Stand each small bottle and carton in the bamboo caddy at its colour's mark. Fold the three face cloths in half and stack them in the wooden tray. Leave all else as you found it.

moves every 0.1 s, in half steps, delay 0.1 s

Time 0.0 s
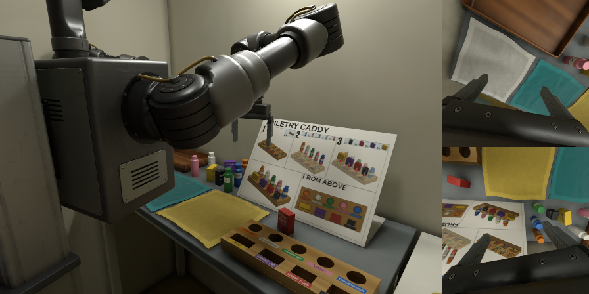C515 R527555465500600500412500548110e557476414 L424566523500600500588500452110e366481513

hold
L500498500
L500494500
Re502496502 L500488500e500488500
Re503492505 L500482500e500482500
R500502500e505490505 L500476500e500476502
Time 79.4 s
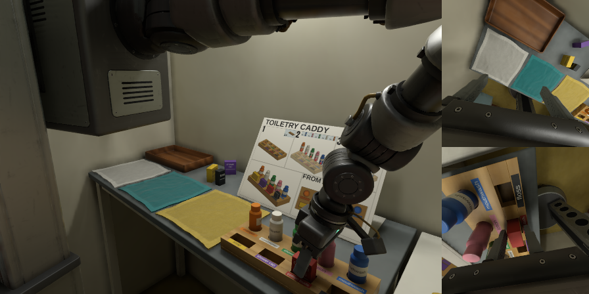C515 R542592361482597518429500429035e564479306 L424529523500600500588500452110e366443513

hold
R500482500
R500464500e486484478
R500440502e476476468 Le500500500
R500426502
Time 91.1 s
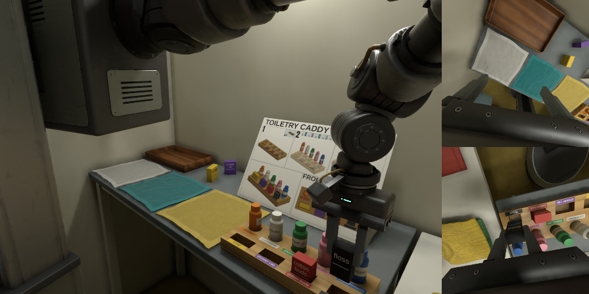C515 R554578348500600500429500570033e558473298 L424529523500600500588500452110e366443513

hold
hold
hold
hold
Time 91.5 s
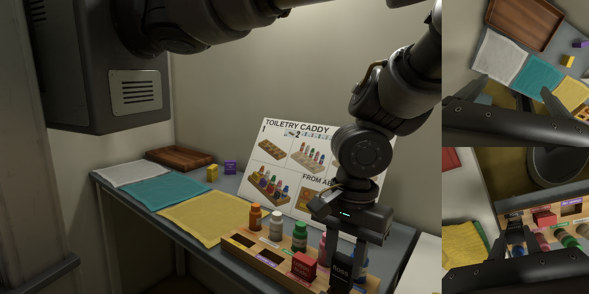C515 R554582348500600500429500570033e559474300 L424529523500600500588500452110e366443513

hold
hold
R500500502
hold
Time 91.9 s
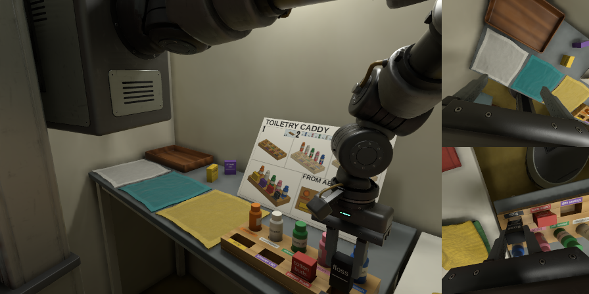C515 R554582348500600500429500570033e559474300 L424529523500600500588500452110e366443513

R500500502
hold
hold
hold
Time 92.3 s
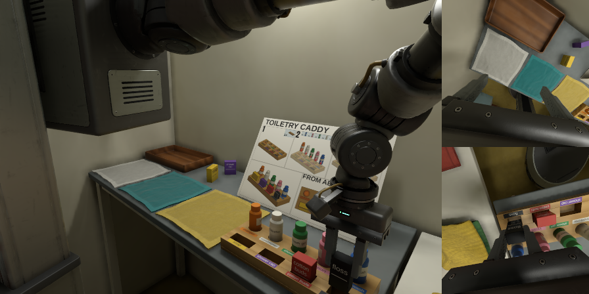C515 R554582349500600500429500570033e559474300 L424529523500600500588500452110e366443513

R498506498
R498512498
R500514498
R500514498
